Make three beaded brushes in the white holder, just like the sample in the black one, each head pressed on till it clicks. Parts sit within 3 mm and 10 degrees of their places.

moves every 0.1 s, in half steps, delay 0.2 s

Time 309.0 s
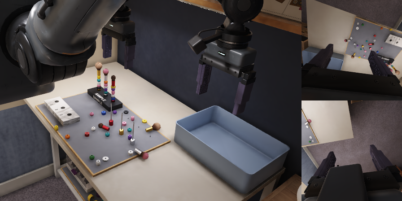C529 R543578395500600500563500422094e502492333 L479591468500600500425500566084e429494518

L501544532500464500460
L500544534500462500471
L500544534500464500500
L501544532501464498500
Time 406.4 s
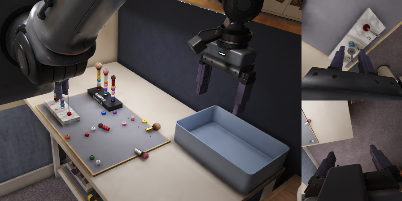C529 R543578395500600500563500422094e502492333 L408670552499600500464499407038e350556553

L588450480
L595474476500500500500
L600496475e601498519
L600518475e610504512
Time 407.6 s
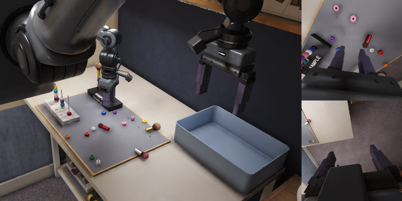C529 R543578395500600500563500422094e502492333 L466671538499600500464500407038e406563554

L544550490
L520532497
L504512500
L499502502
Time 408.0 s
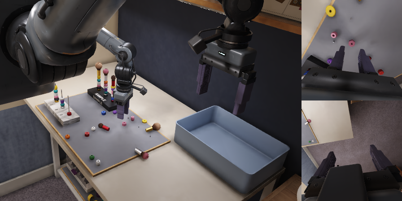C529 R543578395500600500563500422094e502492333 L481683534500600500464500407038e421572545

hold
L500500500
hold
L500502500
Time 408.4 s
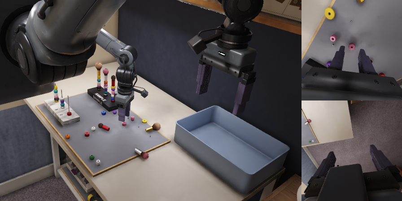C529 R543578395500600500563500422094e502492333 L482685534500600500464500407038e422573545

L501512498
L503526499
L503536499
L501538498
L501528498
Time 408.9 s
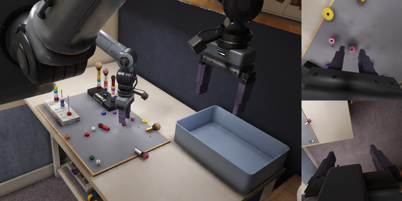C529 R543578395500600500563500422094e502492333 L482688534500600500464500407038e423575543

L498514499
hold
hold
L500500500498500499477
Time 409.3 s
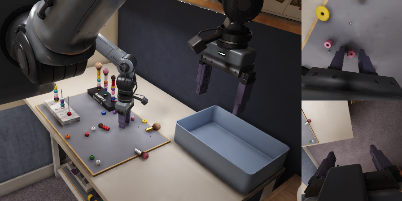C529 R543578395500600500563500422094e502492333 L482693534500600500464500407038e424578541

hold
hold
hold
hold
hold
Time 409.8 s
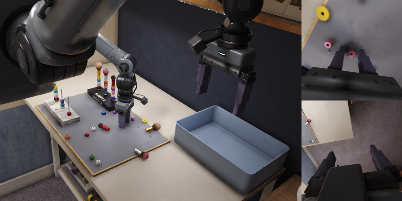C529 R543578395500600500563500422094e502492333 L482693534500600499464500407038e424578541

hold
hold
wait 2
L497486501
L489470503
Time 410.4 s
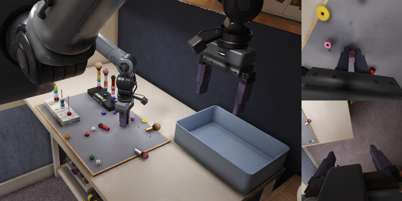C529 R543578395500600500563500422094e502492333 L482693534500600499464500407019e424578541

L465460510
L437456516
L421456521
L415458522500500500500e421460541
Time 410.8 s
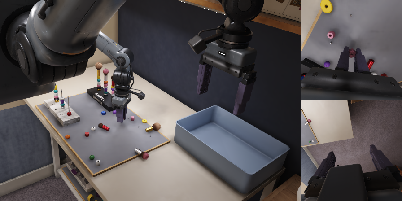C529 R543578395500600500563500422094e502492333 L477687535500600500464500407019e419575545

L412462520
L412462520
L412462520
L413462521
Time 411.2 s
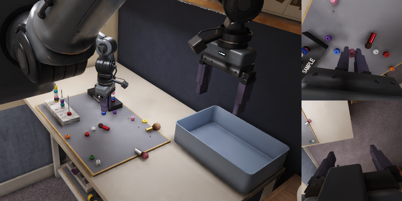C529 R543578395500600500563500422094e502492333 L455676541501600500464500407019e396564556

L411462522
L411462522
L412462520
L412462520
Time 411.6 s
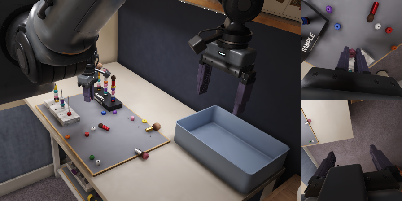C529 R543578395500600500563500422094e502492333 L438669545501600500464500407019e380560558

L413462521
L415462522
L426466519
L442476514
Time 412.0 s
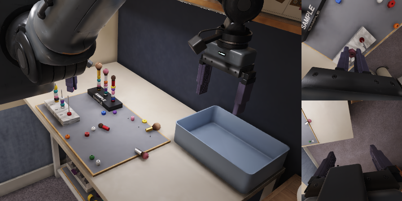C529 R543578395500600500563500422094e502492333 L419660550501600500464500407019e357555555

L468486508
L487494502
hold
hold
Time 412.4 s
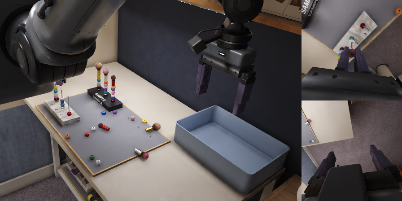C529 R543578395500600500563500422094e502492333 L408655552501600500464500407019e342553550

hold
L500518500
L500532500
L500534500
L499532502
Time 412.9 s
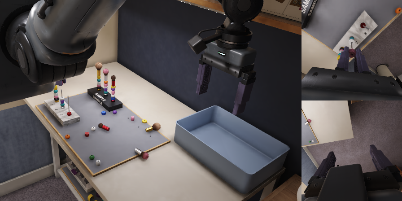C529 R543578395500600500563500422094e502492333 L408658552500600500464500407019e343554550

L500536500
L502540501
L502544501
L500542500500500500519e520508509
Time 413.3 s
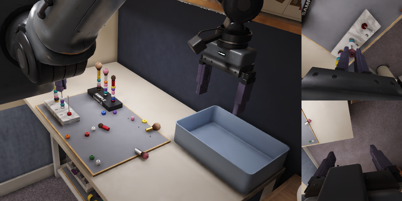C529 R543578395500600500563500422094e502492333 L408666552500600500464500407019e347556552

L498526499e515502506
hold
hold
hold
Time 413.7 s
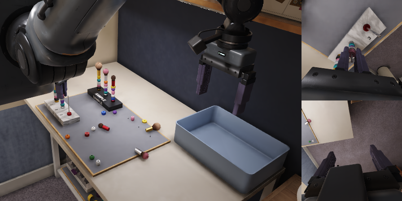C529 R543578395500600500563500422094e502492333 L408673552500600500464500407019e350557553

hold
hold
hold
hold
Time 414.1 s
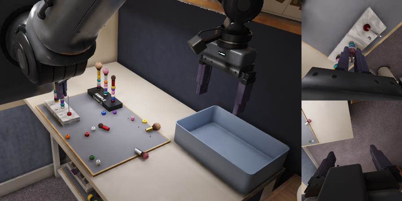C529 R543578395500600500563500422094e502492333 L408673552500600500464500407031e350557553

hold
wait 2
L502480501
L507460499
L528446495
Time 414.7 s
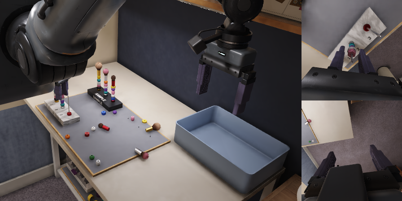C529 R543578395500600500563500422094e502492333 L408671552500600500464500407038e349556553

L552442485
L562454461
L558472436
L547490418
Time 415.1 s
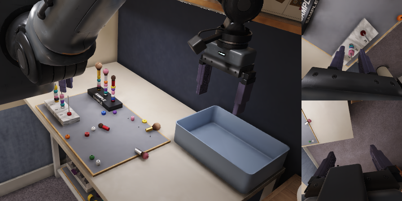C529 R543578395500600500563500422094e502492333 L416660550501600500464500407038e351554553

L537502411500498500500e567504516
L523520408
L515534410
L507548413500500500500
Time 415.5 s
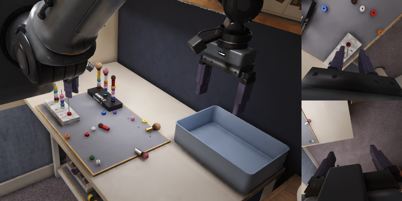C529 R543578395500600500563500422094e502492333 L425659532500600500465500406038e364555557

L501558419
L494566426
L492570434
L495566450
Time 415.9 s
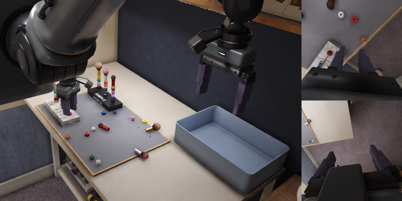C529 R543578395500600500563500422094e502492333 L426672511500600500465500406038e381566557

L498554467
L497532485
L499514497e508504498
hold
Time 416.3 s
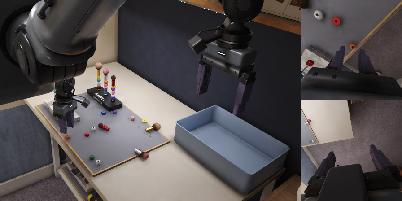C529 R543578395500600500563500422094e502492333 L425684503500600500465500406038e387574555

hold
hold
L500512500500502500500
L500526500
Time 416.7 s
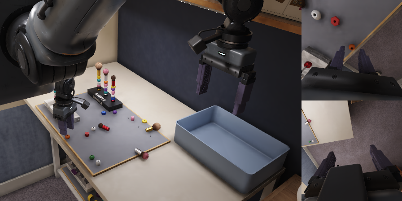C529 R543578395500600500563500422094e502492333 L425685503500600500465500406038e388575555

L499536497
L499538497
L500526500
L500512500
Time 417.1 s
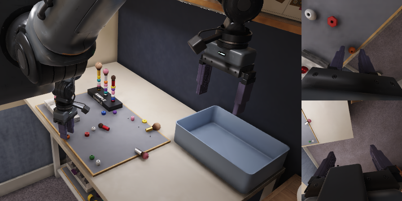C529 R543578395500600500563500422094e502492333 L425691503500600500464500407038e388578554

L500504500500500500500
hold
L500500500500500500478
hold
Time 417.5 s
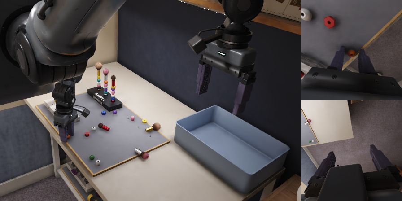C529 R543578395500600500563500422094e502492333 L425694503500600500464500407038e389580553

hold
hold
hold
hold
hold
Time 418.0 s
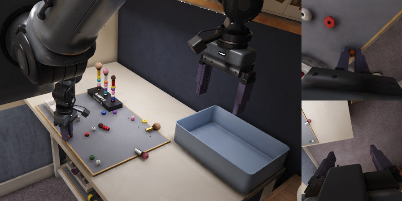C529 R543578395500600500563500422094e502492333 L425694503500600500464500407019e389580553

hold
L498482504
L497460510
L491440529
L484428546
L477422558
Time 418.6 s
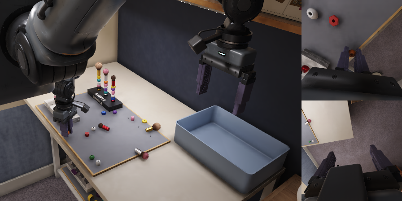C529 R543578395500600500563500422094e502492333 L425688504500600500464500407019e387577554

L478424561
L475428566
L474436572e419446494
L470446580
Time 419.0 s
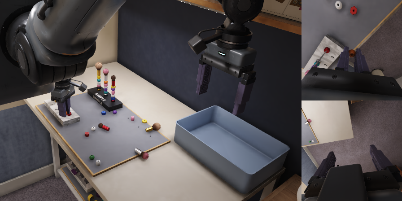C529 R543578395500600500563500422094e502492333 L419669519500600500464500407019e367561557

L469456586
L466468591499500502500
L468478592
L472490580
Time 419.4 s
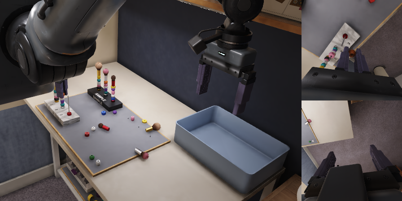C529 R543578395500600500563500422094e502492333 L413659535500600500464500407019e353555554

L477496563
L487500536
L496500516
hold
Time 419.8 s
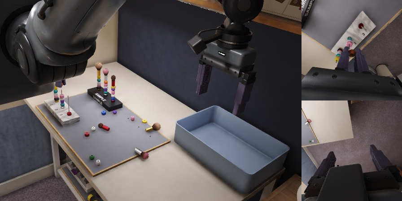C529 R543578395500600500563500422094e502492333 L408657552500600500464500407019e343553550

L500500500
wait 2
L501516498
L501532498
L500534500
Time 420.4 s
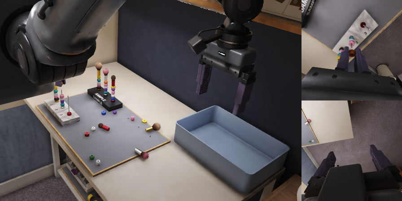C529 R543578395500600500563500422094e502492333 L408657552500600500464500407019e343553550

L500530500
L500534500
L500538500501500498519
L500526500
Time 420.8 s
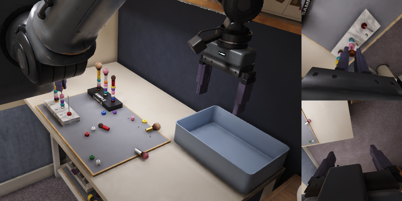C529 R543578395500600500563500422094e502492333 L408664552500600500464500407019e346555551

hold
hold
hold
hold
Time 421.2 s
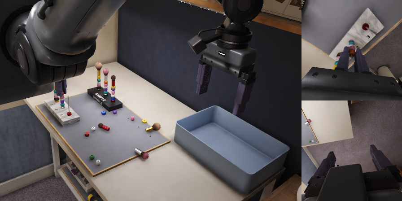C529 R543578395500600500563500422094e502492333 L408669552500600500464500407025e348556552

hold
hold
L500480500
L504460500500500500491
L517452502500496500500e504484502
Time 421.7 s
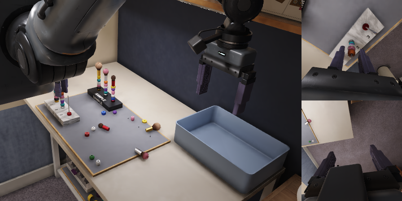C529 R543578395500600500563500422094e502492333 L408667552500600500464500407038e347556552

L534458500500492500500
L557484504500488500500
L573514503499484502500
L587532504499482502500
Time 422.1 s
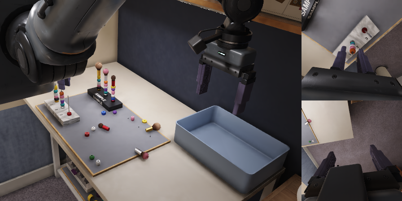C529 R543578395500600500563500422094e502492333 L413659553501600500468501405029e348553552

L591542504500480500500
L591548504500480500500
L588550505501482498500
L587552504501482498500e597530498
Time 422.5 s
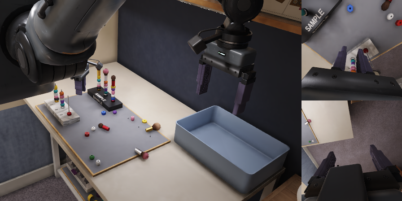C529 R543578395500600500563500422094e502492333 L432667553499600500482500402029e368556558

L580554503500482500500
L562552504500486500500
L539548503501490498500
L517530502
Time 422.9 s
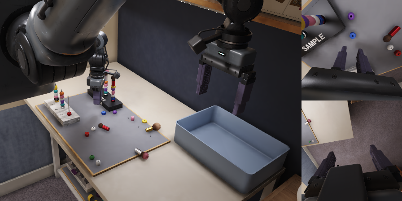C529 R543578395500600500563500422094e502492333 L451679554499600499495499400029e390564557

L506512501
hold
hold
hold
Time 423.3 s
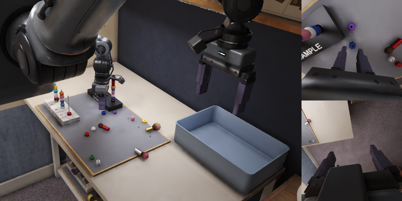C529 R543578395500600500563500422094e502492333 L454685554500600500498500400029e397568555

L500512500
L501526498
L500538496
L500538500
L498526499
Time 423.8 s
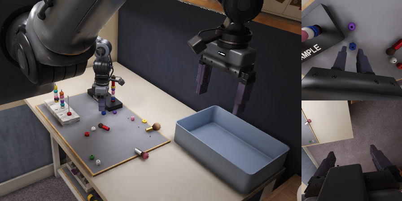C529 R543578395500600500563500422094e502492333 L455688554500600500498500400029e398571554

L500512500
hold
hold
L500500500500500500486
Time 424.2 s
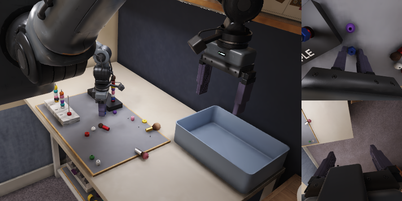C529 R543578395500600500563500422094e502492333 L454693554500600500498500400029e399574553

hold
hold
hold
hold
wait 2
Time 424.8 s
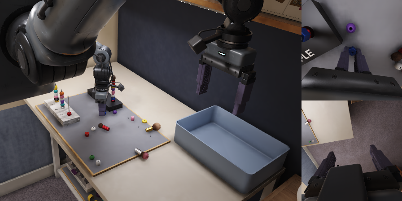C529 R543578395500600500563500422094e502492333 L454694554500600500498500400019e399574553

hold
L498484499500502500500
L490464497500504500500
L472446489500508500500
L451434480500512500500
L436430475499516502500
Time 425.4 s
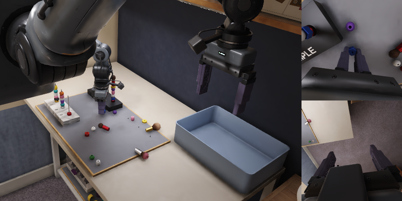C529 R543578395500600500563500422094e502492333 L453690554500600500497500400019e397571555

L431428472499520502500
L429428471499520502500
L429430471499520502500e420460500
L428434470498520499500e415462493
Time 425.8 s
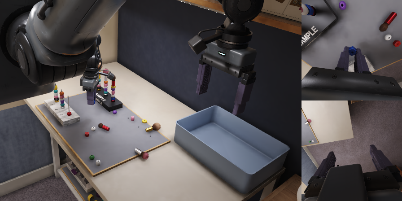C529 R543578395500600500563500422094e502492333 L441674549500600500485500401019e381562558

L428440472500518500500
L436454475499516502500
L452470479499514502500
L472486489499508502500
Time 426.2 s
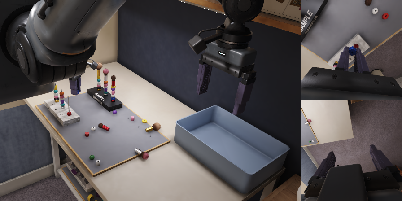C529 R543578395500600500563500422094e502492333 L423658542500600501469501405019e358553556

L489498496
hold
L500500500
hold
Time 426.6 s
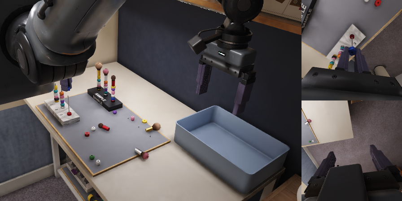C529 R543578395500600500563500422094e502492333 L417655539500600500464500407019e354553555

hold
L500518500
L499534502501500498500
L500534500
L498532499
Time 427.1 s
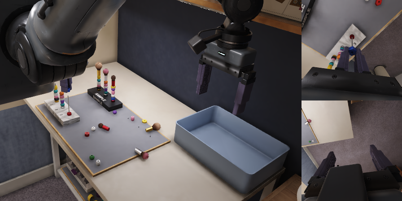C529 R543578395500600500563500422094e502492333 L417658539499600500464500407019e355553555

L500538500
L500548500
L500564500
L500576500e531526506
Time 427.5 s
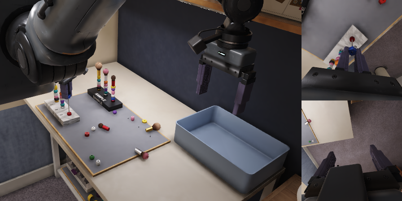C529 R543578395500600500563500422094e502492333 L417666539500600500464500407019e357556555

L500568500e534522505
L502550501500502500519e521520503
L500526500e509514500
L498508499e500504500
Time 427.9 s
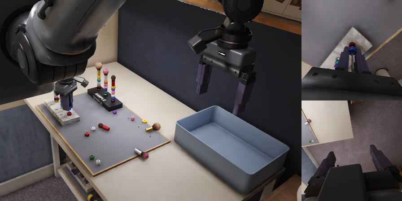C529 R543578395500600500563500422094e502492333 L417681539500600500464500407019e364561556

Le500498500
hold
hold
L500500500
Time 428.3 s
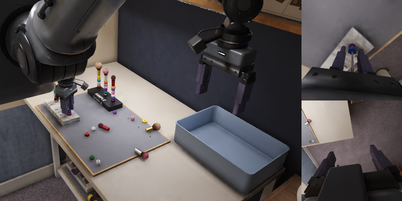C529 R543578395500600500563500422094e502492333 L417683540500600500463500407038e365563556

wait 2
L503482499500498500500
L507466499500496500500
L525464496501486498500
L545474488500476500500
